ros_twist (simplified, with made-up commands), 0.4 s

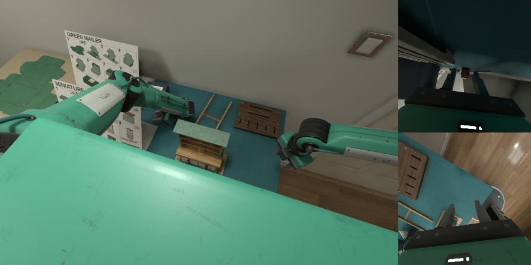R 425 -198 209, 1 0 -100, -77 -64 -1, 50. L 551 412 19, -15 85 -51, -99 -17 0, 40. Base. Camera 117 20 853, 44 15 -89, 32 -95 0

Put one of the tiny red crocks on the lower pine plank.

right_twist: {linear: {x: 0.000, y: 0.000, z: 0.000}, angular: {x: 0.00, y: 0.00, z: 0.00}}
right_gripper: {position: 0.050}
left_twist: {linear: {x: 0.001, y: -0.003, z: 0.000}, angular: {x: 0.01, y: -0.02, z: 0.02}}
left_gripper: {position: 0.000}
cmd_vel: {linear: {x: 0.000, y: 0.000}, angular: {z: 0.000}}
